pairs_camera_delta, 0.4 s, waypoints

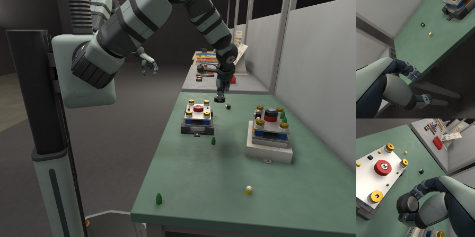R 164 -82 870, -1 93 37, 23 -36 91, 37, tips 13 14 104, 20 64 105, 6 63 105, -9 36 47. L -165 -257 1277, 0 93 37, -100 1 -2, 37, tips 12 -15 105, 20 -64 105, 5 -64 105, -8 -34 55. Base. Camera 1248, 1 -93 -37

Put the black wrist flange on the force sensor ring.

R: position x=-62 y=-12 z=+76 rotation rx=+0.3 ry=-11.5 rz=-4.6 grip=-15 thumb thumb_x=+1 thumb_y=+14 thumb_z=-2 index index_x=-1 index_y=-6 index_z=-1 middle middle_x=+0 middle_y=-6 middle_z=-2 ring ring_x=+0 ring_y=+0 ring_z=+0 | L: position x=+0 y=+0 z=+0 thumb thumb_x=+0 thumb_y=+0 thumb_z=+0 index index_x=+0 index_y=+0 index_z=+0 middle middle_x=+0 middle_y=+0 middle_z=+0 ring ring_x=+0 ring_y=+0 ring_z=-1 | base forward=+0 left=+0 turn_left=+0.0
